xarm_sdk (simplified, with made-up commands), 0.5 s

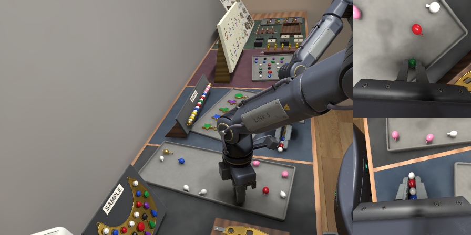R 347 -10 856, -3 57 -82, 100 4 0, 15. L 396 235 858, 0 0 -100, -64 77 0, 15. Base. Camera 205 719 1440, 49 -69 -53, -85 -50 -14
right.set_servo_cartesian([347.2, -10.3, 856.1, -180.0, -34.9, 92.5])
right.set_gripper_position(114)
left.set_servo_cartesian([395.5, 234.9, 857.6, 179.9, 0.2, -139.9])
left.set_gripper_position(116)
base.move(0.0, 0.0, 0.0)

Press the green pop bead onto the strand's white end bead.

right.set_servo_cartesian([347.8, -21.4, 856.3, -180.0, -35.0, 92.5])
right.set_gripper_position(0)
left.set_servo_cartesian([394.9, 231.8, 879.5, 179.9, 0.2, -139.4])
left.set_gripper_position(3)
